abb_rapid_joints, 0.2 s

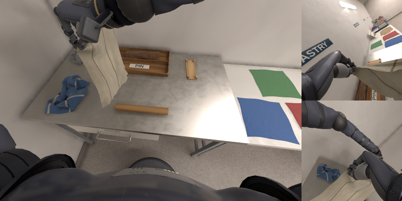R joints 138 4 -115 104 33 -4 105, 403 239 1280, 14 48 -87, 23 83 50, 0, tips 15 40 125, 20 49 125, 8 48 126, -12 47 122, -27 49 110. L joints 119 45 -122 60 -6 60 107, 662 239 1278, 20 -46 -87, -36 79 -50, 0, tips 17 -49 123, 23 -57 127, 3 -44 124, -13 -47 122, -27 -49 110. Torso joints 768. Base. Head 6 57. Camera 120 8 1466, 54 5 -84, 10 -100 0
T_ROB_R: MoveAbsJ [138.1,3.7,-114.6,103.9,33.1,-4.1,105.1], vmax, fine, tool0;
T_ROB_R: g_MoveTo 0.0;
T_ROB_R: Set_thumb [15.1,40.3,124.9];
T_ROB_R: Set_index [20.2,49.0,125.2];
T_ROB_R: Set_middle [7.8,48.0,125.9];
T_ROB_R: Set_ring [-12.3,47.0,122.0];
T_ROB_R: Set_little [-27.2,48.8,109.6];
T_ROB_L: MoveAbsJ [119.1,45.0,-121.8,59.6,-5.6,60.1,106.6], vmax, fine, tool0;
T_ROB_L: g_MoveTo 0.0;
T_ROB_L: Set_thumb [17.4,-49.0,122.9];
T_ROB_L: Set_index [22.7,-56.7,127.4];
T_ROB_L: Set_middle [3.2,-43.6,123.8];
T_ROB_L: Set_ring [-12.6,-46.5,121.9];
T_ROB_L: Set_little [-27.4,-48.8,109.6];
Set_torso [768.5];
Set_base [0.0,0.0,0.0];
Set_head [5.6,57.3];

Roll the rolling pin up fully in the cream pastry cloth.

T_ROB_R: MoveAbsJ [135.9,-1.4,-113.5,99.4,33.6,-5.2,105.0], vmax, fine, tool0;
T_ROB_R: Set_thumb [19.1,71.3,109.9];
T_ROB_R: Set_index [19.3,31.9,117.5];
T_ROB_R: Set_middle [5.2,38.2,120.3];
T_ROB_R: Set_ring [-12.3,47.8,122.0];
T_ROB_R: Set_little [-27.5,49.2,109.6];
T_ROB_L: MoveAbsJ [117.0,46.3,-121.2,55.7,-5.5,64.1,104.3], vmax, fine, tool0;
T_ROB_L: Set_thumb [19.2,-72.4,109.4];
T_ROB_L: Set_index [19.2,-33.6,117.3];
T_ROB_L: Set_middle [4.7,-38.6,120.1];
T_ROB_L: Set_little [-27.2,-49.5,109.6];
Set_head [5.6,57.2];
